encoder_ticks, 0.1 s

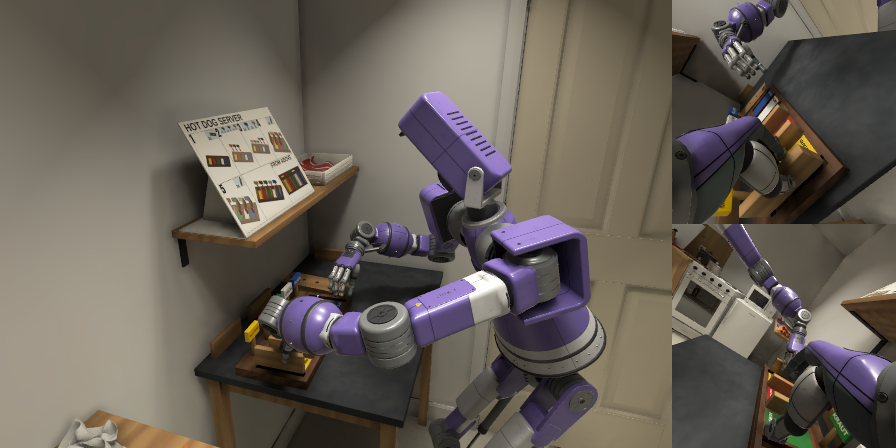R joints 7 45 24 120 101 -68 -54, 384 -253 142, 23 37 -90, 47 77 44, 68, tips 15 5 124, 21 88 125, 4 89 125, -13 89 121. L joints 102 15 -91 62 115 -57 -87, 562 -50 77, 24 -11 -97, 44 90 1, 11, tips 15 -32 125, 21 -58 125, 4 -57 125, -12 -57 122. Torso joints 425. Base. Camera 523 907 792, -9 -94 -34, -99 11 -2
2132,2560,2321,3414,3196,1279,1431,68,15,5,124,21,88,125,4,89,125,-13,89,121,3207,2223,1013,2752,3351,1400,1052,11,15,-32,125,21,-58,125,4,-57,125,-12,-57,122,425,0,0,2048

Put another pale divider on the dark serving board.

2133,2560,2321,3414,3196,1279,1431,69,15,5,124,21,88,125,4,89,125,-13,89,121,3205,2228,1009,2767,3339,1417,1065,0,13,-51,118,20,-50,122,5,-48,121,-12,-56,121,425,0,0,2048
